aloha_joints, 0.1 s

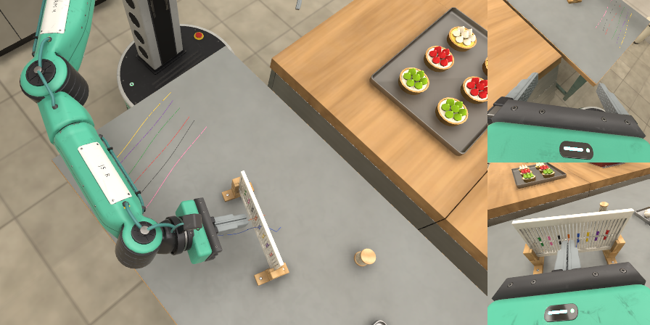R joints 82 49 -76 40 -35 75 -89, 795 -457 111, 42 81 -41, 90 -41 10, 1. L joints 59 36 -48 139 -117 80 31, 451 26 135, 39 -65 -65, -84 -55 4, 110. Torso joints 524. Camera 883 -610 828, -22 32 -92, 72 70 7
[1.024, 0.628, -0.838, 2.419, -2.040, 1.397, 0.546, 1.00, 1.423, 0.860, -1.320, 0.697, -0.606, 1.303, -1.549, 0.01, 0.524]

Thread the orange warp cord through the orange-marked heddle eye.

[1.024, 0.628, -0.838, 2.419, -2.040, 1.397, 0.546, 1.00, 1.414, 0.846, -1.319, 0.699, -0.608, 1.284, -1.549, 0.05, 0.524]
